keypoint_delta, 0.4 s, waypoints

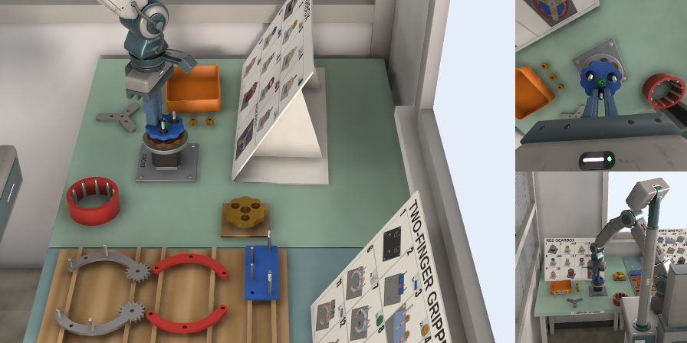R -205 997 1364, 0 100 0, -36 0 -93, 10. Base. Camera 1104, 0 64 77, 100 0 0

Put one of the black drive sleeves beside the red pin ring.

R500480500499500496502500505 B500500500
